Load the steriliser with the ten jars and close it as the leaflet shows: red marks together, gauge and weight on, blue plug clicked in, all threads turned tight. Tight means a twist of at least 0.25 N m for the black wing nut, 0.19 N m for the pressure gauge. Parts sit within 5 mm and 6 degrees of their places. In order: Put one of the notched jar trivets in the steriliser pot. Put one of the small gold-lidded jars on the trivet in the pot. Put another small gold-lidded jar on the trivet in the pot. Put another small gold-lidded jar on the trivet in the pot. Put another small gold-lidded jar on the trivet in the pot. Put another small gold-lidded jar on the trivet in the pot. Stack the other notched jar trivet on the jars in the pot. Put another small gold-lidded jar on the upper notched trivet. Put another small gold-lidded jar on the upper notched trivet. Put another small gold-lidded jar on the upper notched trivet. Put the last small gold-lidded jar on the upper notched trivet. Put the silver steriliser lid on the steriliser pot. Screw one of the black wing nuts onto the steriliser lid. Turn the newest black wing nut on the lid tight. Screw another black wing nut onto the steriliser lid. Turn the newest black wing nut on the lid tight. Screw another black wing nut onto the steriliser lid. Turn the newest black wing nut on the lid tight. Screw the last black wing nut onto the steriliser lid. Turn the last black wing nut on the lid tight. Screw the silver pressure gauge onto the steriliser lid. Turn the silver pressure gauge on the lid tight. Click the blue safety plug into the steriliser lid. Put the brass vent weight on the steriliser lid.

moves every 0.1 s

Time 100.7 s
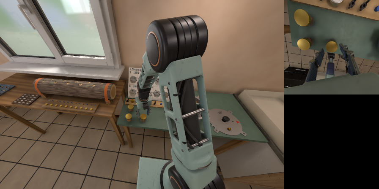C545 R498653351501600500594500534064e510513300

R501509501
R501519501
R500521501
R499517500
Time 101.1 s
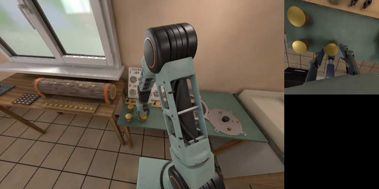C545 R498661351501600499594500533064e509516304

R500509500
hold
hold
R500500499500500500477
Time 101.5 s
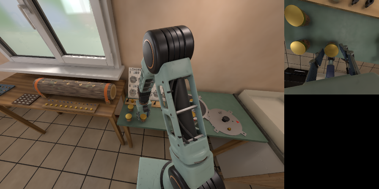C545 R498662351500600500594500533064e509518306

hold
hold
hold
hold
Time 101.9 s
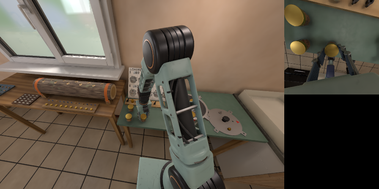C545 R498662351501600500594500533051e508517306

hold
hold
hold
R500489500
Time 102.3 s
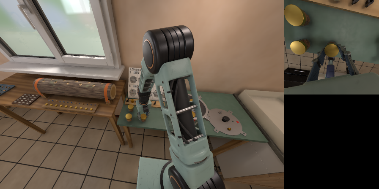C545 R498662351501600499594500533050e508517306

R501476501
R505461502
R511453504500499500500
R521454507500498500500
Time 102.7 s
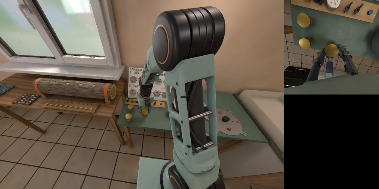C545 R501644352500600500594500535050e513510297

R531459510500497500500
R539467512500497500500
R544474515500496500500
R547480516499495500500
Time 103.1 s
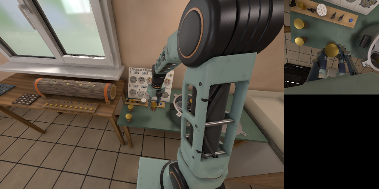C545 R519631358499600500592501540050e523505290

R548483516500495499500
R549484516500496499500
R549483516500496499500
R549484516500495499500
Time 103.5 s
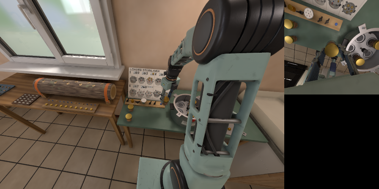C545 R541623365500600499589500546050e530505292

R549484516501495500500
R549484516501495500500
R549483516500496499500
R548484516500496499500
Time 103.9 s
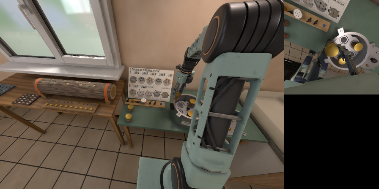C545 R562616372500600499585500553050e537508296

R548488516500495500500
R541505514500496500500
R532520511501497499500
R517524506e505510514
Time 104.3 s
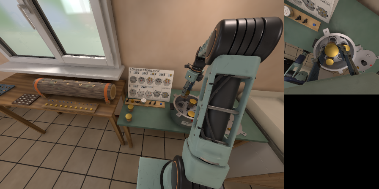C545 R578620378500600499582501557050e544514304

R506518502
R500509500
hold
hold
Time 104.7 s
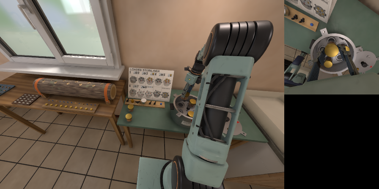C545 R579623378500600500582500557050e545515307

hold
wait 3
R500509500
R500519500
R500530500
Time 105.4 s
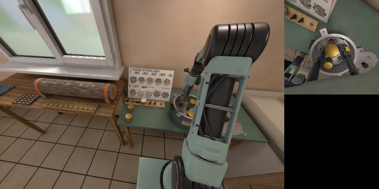C545 R579627378500600500582500557050e545516308

R499536499
R500532500
R500524500
R500515500
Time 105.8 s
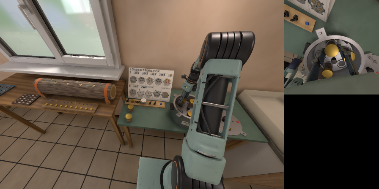C545 R579641378500600500582500557050e547521313

R500509500
R500504500
hold
hold
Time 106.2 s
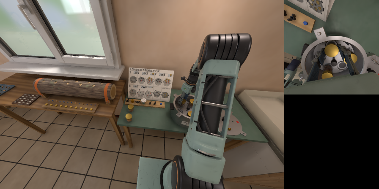C545 R579644378500600500582500557050e547522314

R500500500500500500513
hold
hold
hold
